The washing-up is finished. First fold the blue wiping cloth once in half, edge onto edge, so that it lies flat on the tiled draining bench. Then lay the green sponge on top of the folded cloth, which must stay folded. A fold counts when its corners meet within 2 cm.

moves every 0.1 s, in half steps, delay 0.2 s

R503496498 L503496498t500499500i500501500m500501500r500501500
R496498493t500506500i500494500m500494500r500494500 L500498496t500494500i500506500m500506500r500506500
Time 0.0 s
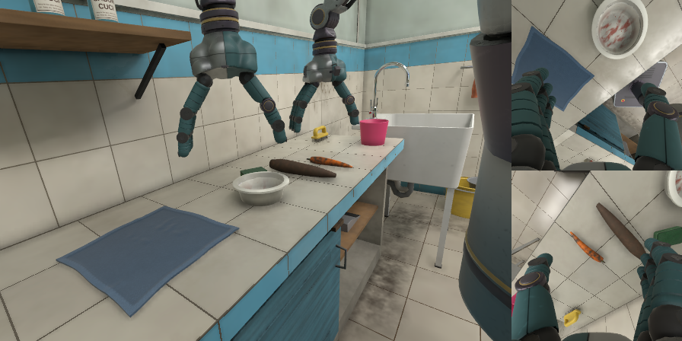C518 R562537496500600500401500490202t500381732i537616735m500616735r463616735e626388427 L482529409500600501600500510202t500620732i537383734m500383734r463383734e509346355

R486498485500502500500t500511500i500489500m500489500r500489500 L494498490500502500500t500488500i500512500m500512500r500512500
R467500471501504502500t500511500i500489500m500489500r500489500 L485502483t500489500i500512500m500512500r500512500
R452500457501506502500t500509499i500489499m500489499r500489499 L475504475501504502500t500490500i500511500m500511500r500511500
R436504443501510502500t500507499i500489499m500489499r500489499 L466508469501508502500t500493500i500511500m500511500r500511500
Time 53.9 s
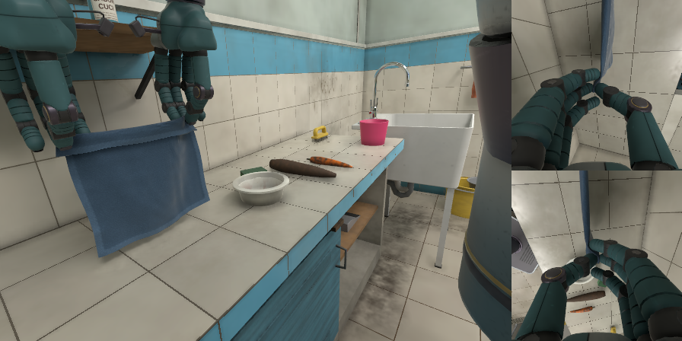C518 R455512415484598509429482568001t500488731i537497731m500517736r463497730e568388369 L409513366482596522569528433001t500510729i537494732m500480736r463496731e497348316

hold
hold
hold
hold
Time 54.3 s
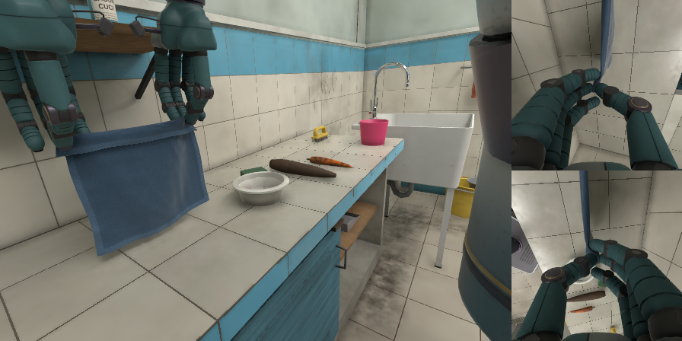C518 R455512415484598509429482568001t500488731i537497731m500517736r463497730e568388369 L409513366482596522569528433001t500510729i537494732m500480736r463496731e497348316

hold
hold
hold
hold
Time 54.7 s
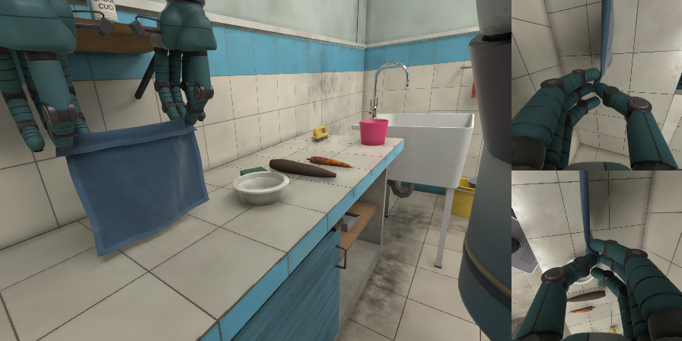C518 R455512415484598509429482568001t500488731i537497731m500517736r463497730e568388369 L409513366482596522569528433001t500510729i537494732m500480736r463496731e497348316

hold
R507500493499500498500 L507498493499500498500
R514506484496500498500 L514502484497500495500
R523516473495498496500 L525512475492500491500e482514497
R533526465494498494500 L531524466488500489500
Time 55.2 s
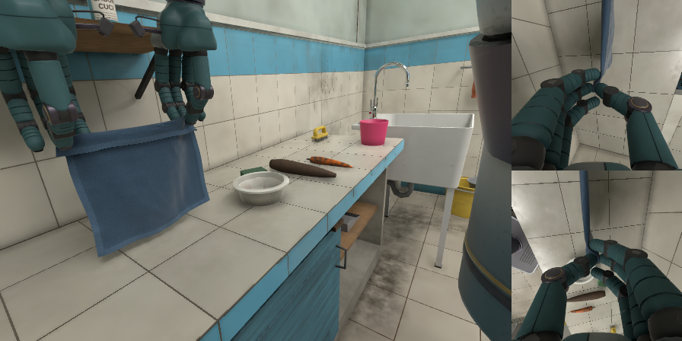C518 R456512414484598509429482569001t500488731i537497731m500517736r463497730e568388369 L409513365483596522569528433001t500510729i537494732m500480736r463496731e497348316

R541540460493500493500 L539540461487500487500
R544550458493500493500 L543552459487500487500
R546558457493500493500 L544558458488500489500i500502499r500501500
R548562456493500493500 L543562456489500490500
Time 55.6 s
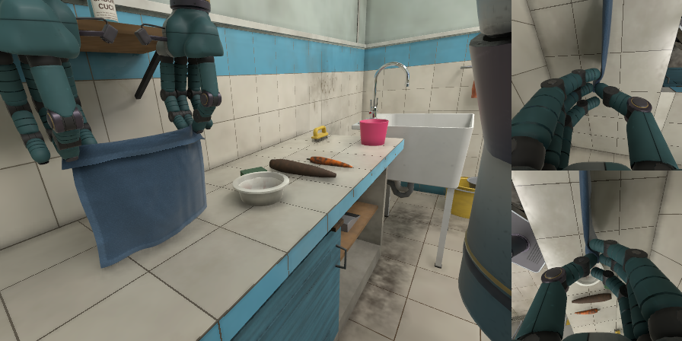C518 R461519408488599505428488569002t500487731i537497731m500517736r463497730e569386368 L415518360490598516571518432001t500510729i537495732m500480736r463496731e494350316

R547564454494500494500 L545562455492500491500
R548564453494500494500 L550564455493500493500
R550562452494500494500 L548564453492500495500
R550562452496500493500 L548562453491500494500
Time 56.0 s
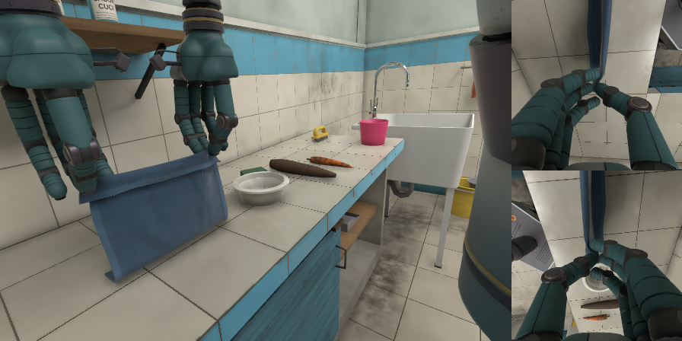C518 R470532399492600501428493569002t500487731i537497731m500517736r463497730e569386368 L424532351498600509572508431001t500510729i537495732m500480736r463497731e488355317

R550560452497500495500 L548558453490500492500
R552558451495500496500 L550556452491500489500
R554552450 L550550452490500492500
R553544453 L547544451490500492500
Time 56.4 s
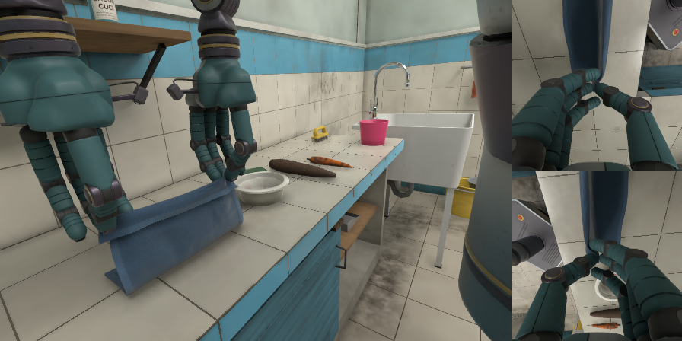C518 R481547389496600498428498569002t500487731i537497731m500517736r463497730e568387366 L435547341504600503572499431001t500510730i537495732m500481736r463497731e481362318

R548534453 L544536458491500494500m500517494
R542528462 L541530460493502493500
R528526473 L526526474
R512526490 L511526491496500498500
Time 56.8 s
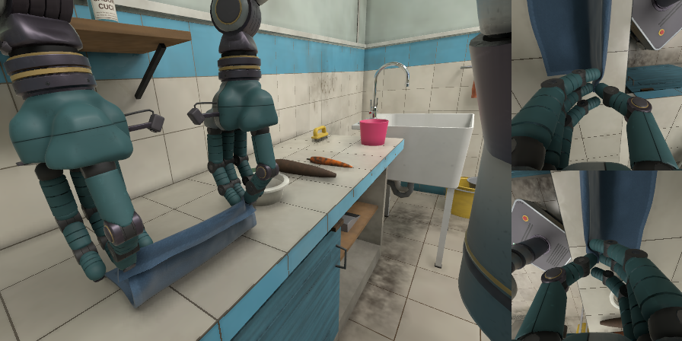C518 R491557379496600497428499570002t500487731i537497731m500517736r463497730e568385363 L444557331509600498572491431001t500510730i537495731m500481736r463497731e477367319

R492526510498498497500 L490524511498500501500
R473524529 L474522526501500502500
R461520539499500498500 L461518536503500505500
R456516542 L457516541503500505500
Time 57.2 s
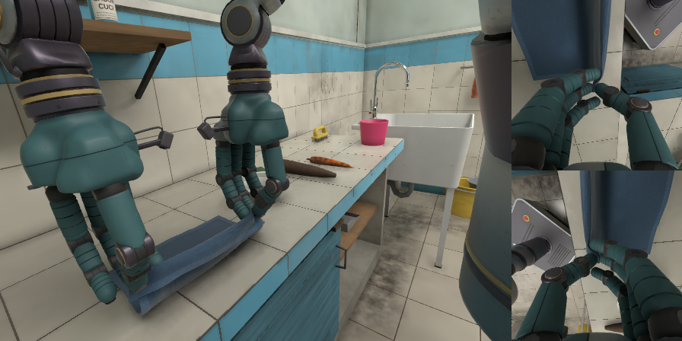C518 R493562378496600497428499569002t500487731i537497731m500517736r463497730e566388363 L446562330511599496572490431001t500510730i537495731m500481736r463497731e474371321

R456512542 L458510543506500506500
R460506542 L459506540506500506500
R470502531 L470502528506500506500
R479500520 L479498520
